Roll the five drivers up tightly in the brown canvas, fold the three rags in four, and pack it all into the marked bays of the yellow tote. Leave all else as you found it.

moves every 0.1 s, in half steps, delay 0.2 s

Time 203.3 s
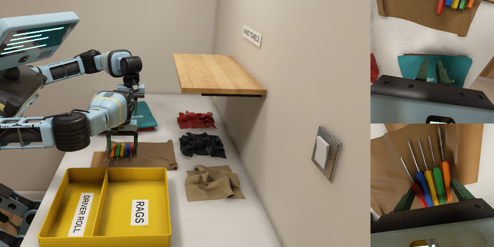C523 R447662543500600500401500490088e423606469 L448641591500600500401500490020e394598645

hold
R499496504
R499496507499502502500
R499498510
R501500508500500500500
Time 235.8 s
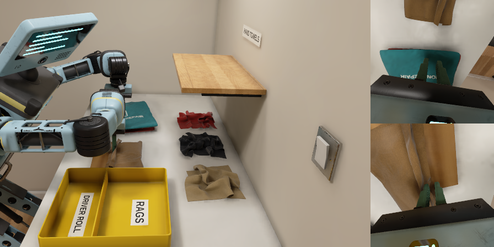C523 R436661543500600500401500490014e439607466 L435642592500600500400500490020e398602658

hold
hold
hold
R503500500500498500504
R506500500500498500507
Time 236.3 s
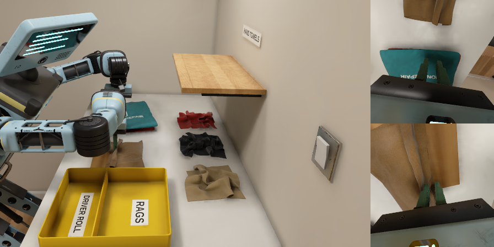C523 R436661543500600500401500490014e439607466 L435642592500600500400500490020e398602658

R507500501
R507500501502500501504
R506500502
R506500500501500498504
R506500500
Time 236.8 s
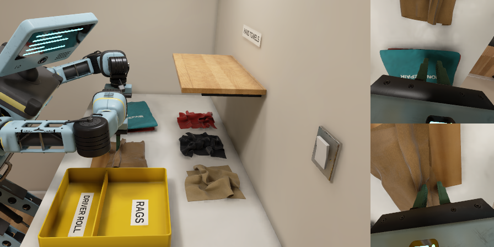C523 R438661543499600500401499489025e439607466 L435642592500600500400500490020e398602658

R507500501500500500503
R507502501
R507502501500500500504
R506500500
R504500501
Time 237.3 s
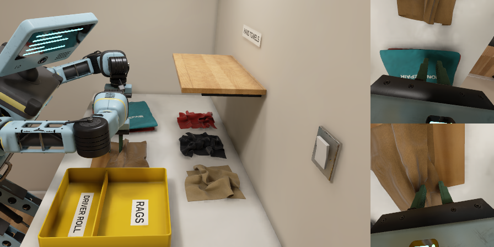C523 R439661543500600501401500489036e439607465 L435642592500600500400500490020e398602658

hold
hold
hold
R503500500498502499495
R506500500500502497490
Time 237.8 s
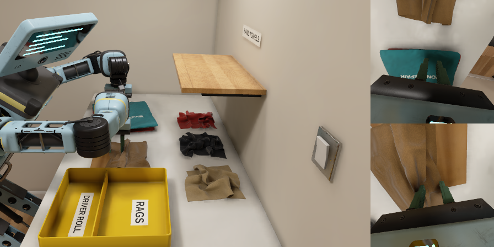C523 R440661543500600501401500489036e439607466 L435642592500600500400500490020e398602658

R507500501e499488502
R506500500498500499500e499488502
R503500500498500499500e500496503
hold
hold
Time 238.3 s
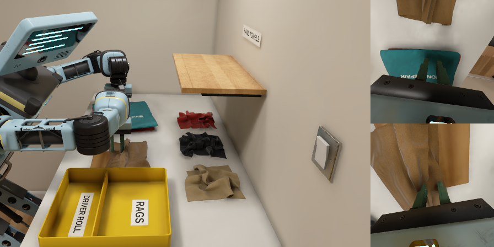C523 R442661543502600500401502490026e439606466 L434641592500600500400500490020e398602658

R501498498
hold
hold
hold
R500504500
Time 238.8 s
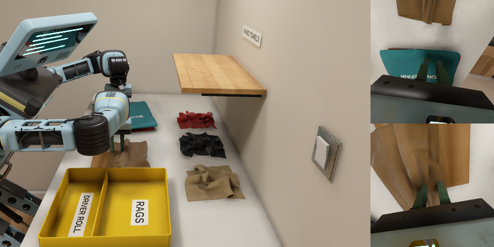C523 R442661543502600500401502490026e439606466 L435642592500600500400500490020e398602658

R500506500
R500506500
R500504500
R500506500
R500506500
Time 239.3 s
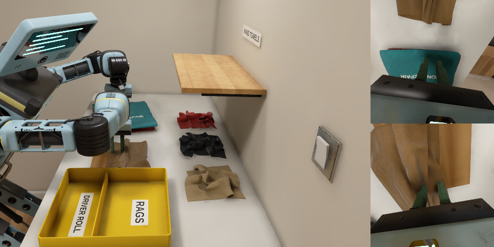C523 R442662543502600500401502490026e439606466 L435642592500600500400500490020e398602658

R500506500
hold
hold
hold
hold
R499506502500500500504
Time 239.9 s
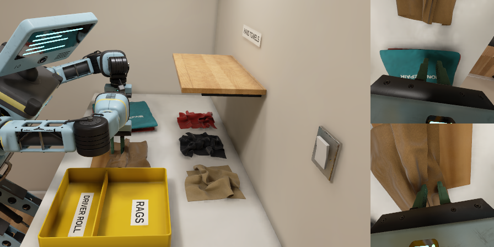C523 R442663543502600500401502490026e439607466 L434642592500600500400500490020e398602658

R497506500
R497504500500500500507
R494504500
R494504500500500503506
R494506500
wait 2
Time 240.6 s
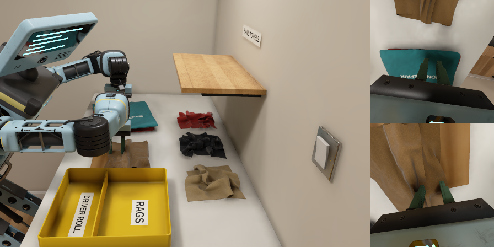C523 R441663543501600500401501490037e439607466 L434642592500600500400500490020e398602658

hold
hold
R496504499500500500504
R493504499
R493506499500500500504
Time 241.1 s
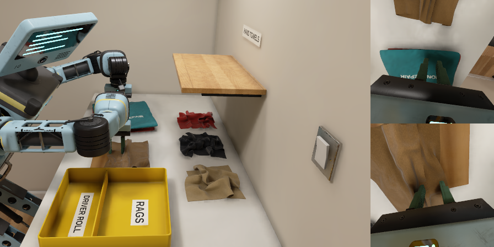C523 R441663543501600500401501490037e439607466 L434642592500600500400500490020e398602658

R493506499
R493506499499500502505
R493504499
R493504499499500502504
R493506499
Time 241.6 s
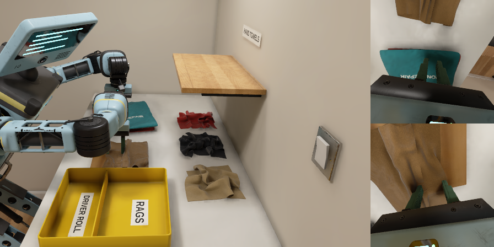C523 R439663543501600500401501490048e439607466 L434642592500600500400500490020e398602658

R493506499500500500504
R491504498
hold
hold
hold
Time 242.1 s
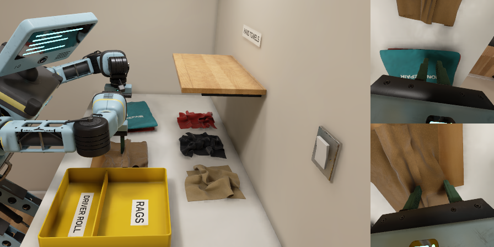C523 R438663543501600500401501490056e439607466 L434642592500600500400500490020e398602658

hold
R498506499499498502504
R500506500
R503504500500500500505
hold
R506506500500500503504
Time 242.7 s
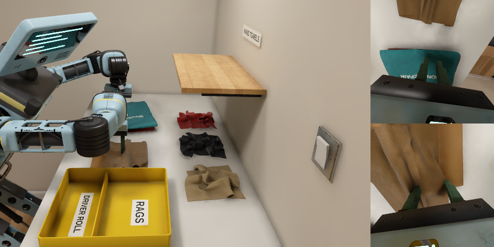C523 R438663543501600500401501489064e439607466 L434641592500600500400500490020e398602658

hold
R506506500499500502504
hold
R506504500500500500505
hold
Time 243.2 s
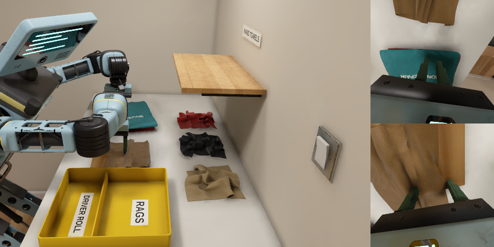C523 R439663543501600500401501489071e439607466 L434641592500600500400500490020e398602658

R506506500500500503504
hold
R503506500
hold
hold
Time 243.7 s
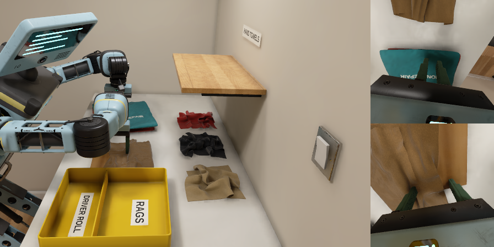C523 R440663543500600500401500489080e439608466 L434641592500600500400500490020e398602658

hold
R501504498499500504500
R501502498499500507490
R504502498499502507500
R504504498499502507485
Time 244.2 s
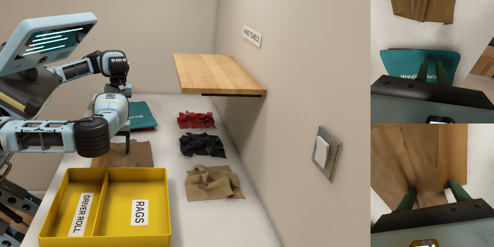C523 R440663543499600500401499489080e439608466 L434642592500600500400500490020e398602658

R506504500499500504500
R510504501500500503489
R514506502
R514504502500500503495
R513506501
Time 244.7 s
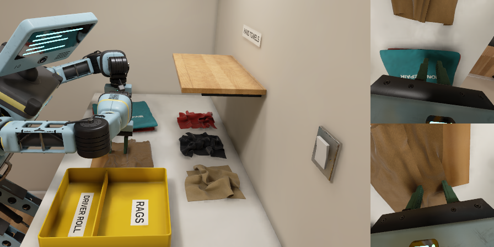C523 R442663543496600500401496490047e439608466 L434642592500600500400500490020e398602658

R511506499
hold
R503506500
hold
hold
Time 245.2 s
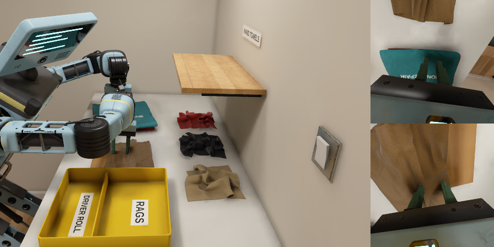C523 R445663543496600500401496490042e439609467 L434641592500600500400500490020e398602658

R502506501498500499500
hold
R502504501500500497500
R502506501500500494500
R500506500500500494500
R500504500500500494500
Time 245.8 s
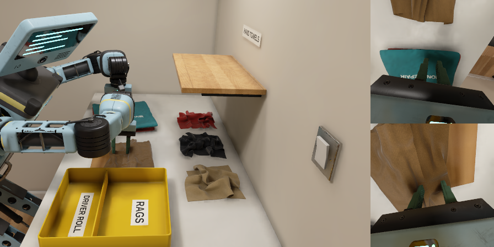C523 R445663543497600499401497490042e439608467 L434642592500600500400500490020e398602658

R502504501501500496500
hold
R500504500
hold
hold
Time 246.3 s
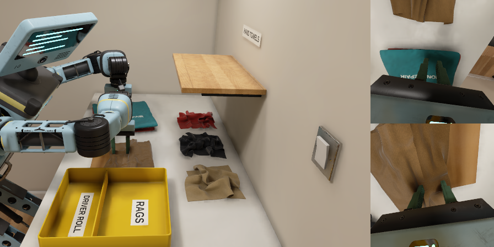C523 R445663544502600500401502490042e439608467 L434642592500600500400500490020e398602658

hold
hold
R500506500
hold
R497506500
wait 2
R500506500
hold
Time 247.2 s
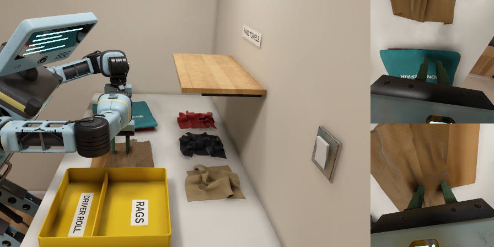C523 R445663544502600500401502490042e439608467 L434642592500600500400500490020e398602658

R498506499501500498504
R497506500
R496506499500500500504
R494506500
R496506499498500499504
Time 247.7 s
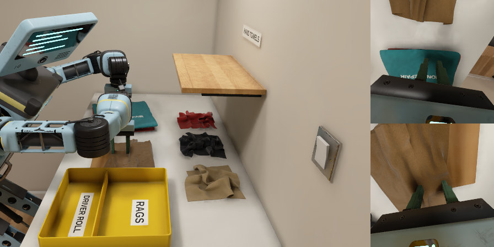C523 R445663544502600501401502490046e439608466 L434642592500600500400500490020e398602658

R494506498
R494506498500500500504
R494506498
R494506500500500500504
R494506500
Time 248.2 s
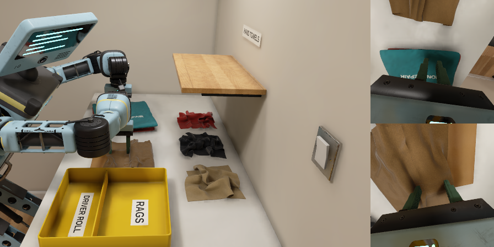C523 R443663543502600500401502490057e439608466 L434642592500600500400500490020e398602658

R493506499501500498504
hold
R494508498500498500504
hold
R496506499498500499500
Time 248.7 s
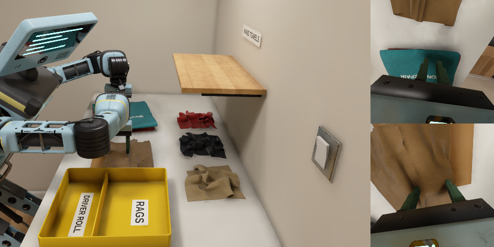C523 R442663543502600501401502490064e439608466 L434642592500600500400500490020e398602658

hold
hold
hold
R497506500500500500504
R496506499
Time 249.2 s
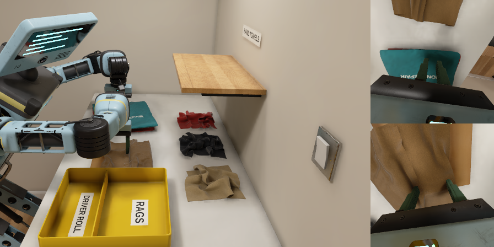C523 R442663543502600501401502490068e439608466 L434642592500600500400500490020e398602658

R493506499500500500504
hold
R496506499500500500503
R493506499
R493506499498500499504
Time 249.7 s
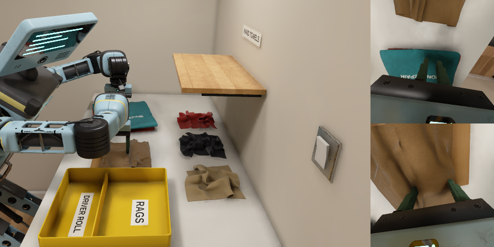C523 R441663543501600501401501490075e439608466 L434642592500600500400500490020e398602658

R493506499
R494506500500500500504
R496506499
R496506499500500500503
R493506499
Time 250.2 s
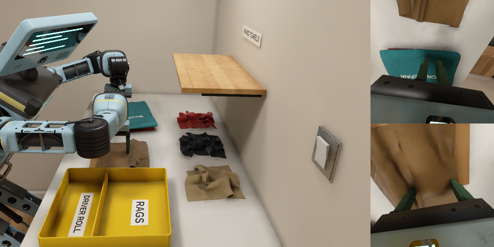C523 R440663543501600500401501490085e439608466 L434642592500600500400500490020e398602658

hold
hold
hold
hold
hold
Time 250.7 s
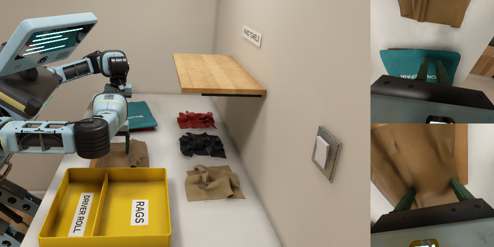C523 R439663543501600500401501490087e439608465 L434642592500600500400500490020e398602658

hold
hold
hold
hold
hold
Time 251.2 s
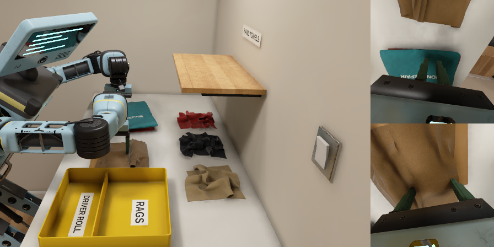C523 R439663543501600500401501490088e439608465 L434642592500600500400500490020e398602658

hold
hold
hold
R497506500500500500504
R500506500
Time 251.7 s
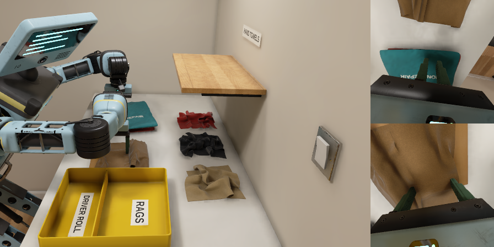C523 R439663543501600500401501490088e439608465 L434642592500600500400500490020e398602658

R500506500500498500504
R503506500
R503506500498500499504
R503506500
R503508500500500500504
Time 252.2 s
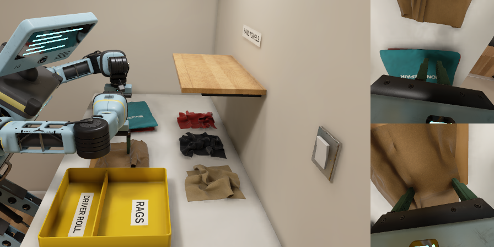C523 R439663543501600500401501489094e439608465 L434642592500600500400500490020e398602658

R504506501
R503506500500500500503
R503506500
R503506500500500500504
R506506500
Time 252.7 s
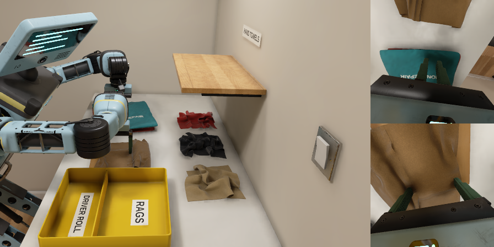C523 R440663543501600500401501489104e439608466 L434642592500600500400500490020e398602658

hold
hold
R503506500
hold
hold
hold
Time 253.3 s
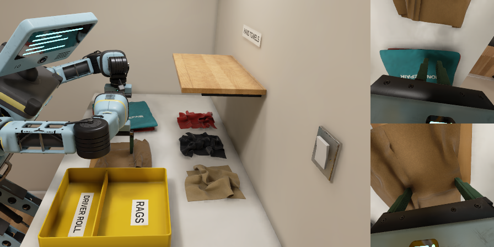C523 R440663543501600500401501489107e439608466 L434641592500600500400500490020e398602658

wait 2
R501506498499500502500
R501506498497500503500
R503504500499500504500
R502504501499500504500
R500506500499502504500
hold
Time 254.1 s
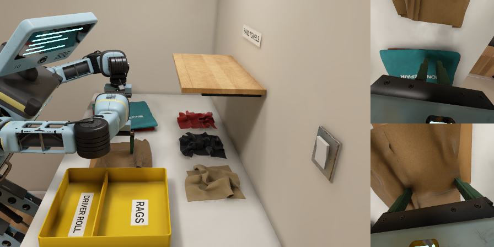C523 R441663543500600500401500489108e439608466 L434641592500600500400500490020e398602658

hold
hold
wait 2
R501506498499500504490
R504506498
R506506500500500506490
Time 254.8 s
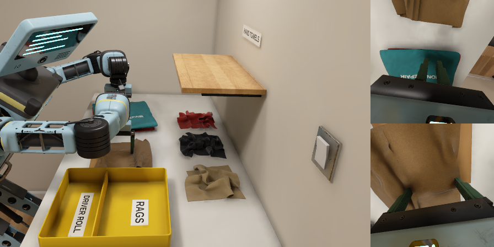C523 R441663543500600500401499490108e439609466 L434642592500600500400500490020e398602658

R508506499500500506490
R510506501499500504490
R510506501499500504490
R510506501499500504487
R510506501
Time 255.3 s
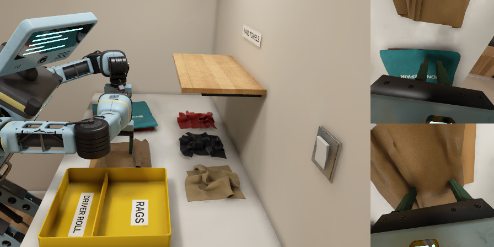C523 R443663543498600500401498490081e439609467 L434642592500600500400500490020e398602658

R508506499500500503491
R510506501500500503500
R510506501
R507506501500500503500
hold
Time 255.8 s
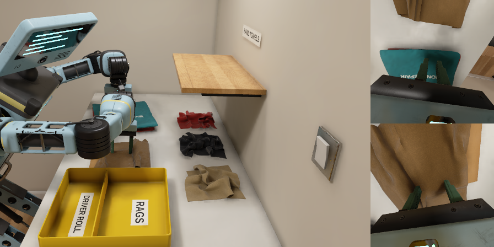C523 R446663544497600500401497490058e439609467 L434642592500600500400500490020e398602658

hold
hold
hold
R500508500498500499500
R500508500500500497500
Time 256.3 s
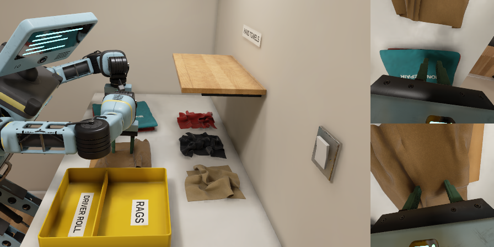C523 R446663544496600500401496490058e439610467 L434641592500600500400500490020e398602658

R501506498500500497500
R501506498500500497500
R500506500500500497500
R500506500500500497500
hold
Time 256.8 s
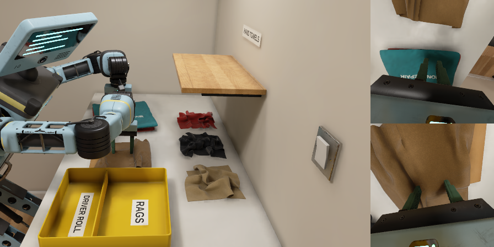C523 R447663544500600500401500490058e439609467 L434642592500600500400500490020e398602658

hold
R500506500499500502504
R498506499
R496506499499502502508
R494508500
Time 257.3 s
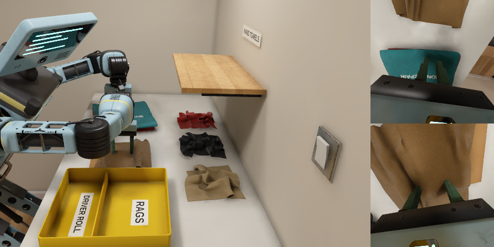C523 R446663544501600500401501490062e439609467 L434641592500600500400500490020e398602658

R494508500502502501503
R493506499
R494508500500502503505
R493508499
R494508500499502502504
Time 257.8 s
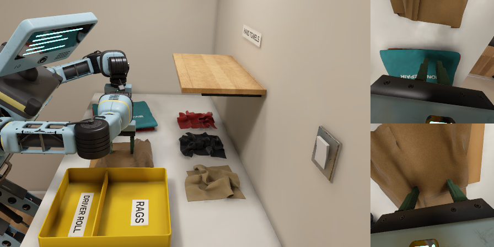C523 R445663544501600500400501491074e439609466 L434642592500600500400500490020e398602658

R493508499
R494506500500502503504
R492506501
R494508500
hold
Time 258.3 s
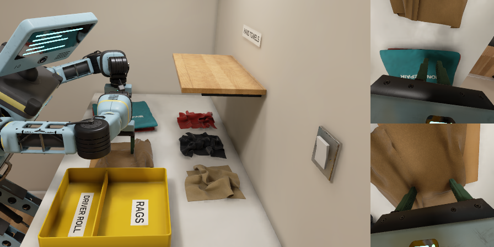C523 R444663544501600500400501493083e439609467 L434642592500600500400500490020e398602658

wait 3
R496508499499500502500
R494508500
hold
hold
R496506499500500500500
hold
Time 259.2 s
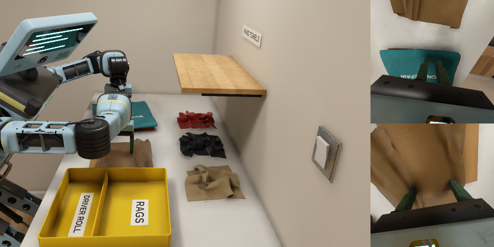C523 R444663544501600500400501493082e439609467 L434642592500600500400500490020e398602658

hold
R497508500
hold
R497508500500500500504
hold
